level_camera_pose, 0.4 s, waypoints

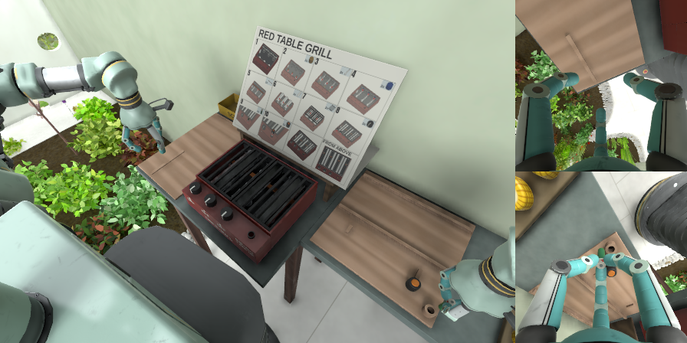R 361 605 134, 0 100 0, -95 0 31, 8, tips 0 -12 146, 11 6 146, -10 5 146. L -364 536 581, 0 100 0, 78 0 -62, 74, tips 0 45 147, 39 -22 146, -39 -23 146. Base. Camera 676, -5 77 64, 100 7 0
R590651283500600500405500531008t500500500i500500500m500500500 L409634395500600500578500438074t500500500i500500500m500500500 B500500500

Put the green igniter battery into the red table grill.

R585644285500600500405500531000t500508495i488494493m513493492 Li501500501
